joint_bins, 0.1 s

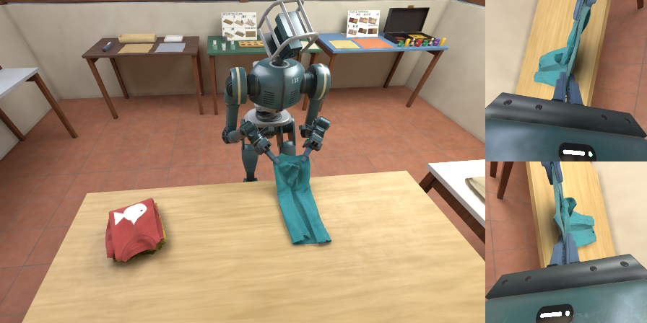R joints -1 7 -12 138 -151 77 -82, 415 -73 110, 66 57 -49, 60 0 80, 4. L joints 0 0 -13 137 -155 80 -86, 419 56 112, 65 -58 -49, -60 -1 -80, 4. Torso joints 344. Base. Camera 1141 -330 842, -71 9 -70, 13 99 1

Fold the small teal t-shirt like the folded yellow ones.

144 125 129 126 132 149 140 0 144 129 128 125 133 147 146 7 129 128 128 128
